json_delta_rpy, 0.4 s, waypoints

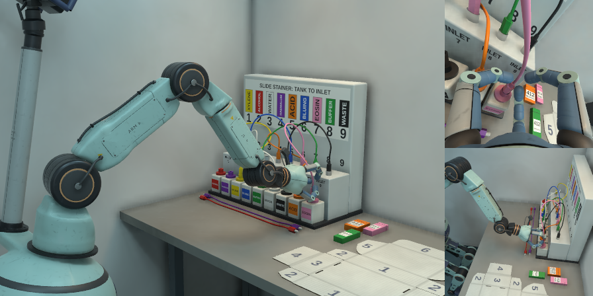R 713 -124 139, 96 -1 -28, 0 -100 4, 21, tips 0 -19 133, 16 9 132, -15 9 132. Base. Camera -595 -1218 610, 63 75 -21, 76 -65 0

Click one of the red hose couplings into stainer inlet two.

{"arm": {"position": {"x": -42.3, "y": 0.9, "z": 2.6}, "rotation": {"roll": -1.4, "pitch": 1.2, "yaw": 0.5}, "grip": 0.21, "thumb": {"thumb_x": 0.0, "thumb_y": -5.5, "thumb_z": -0.2}, "index": {"index_x": 4.5, "index_y": 2.8, "index_z": 0.4}, "middle": {"middle_x": -5.3, "middle_y": 3.2, "middle_z": 0.1}}, "base": {"forward": 0.0, "left": -0.1, "turn_left": 0.0}}
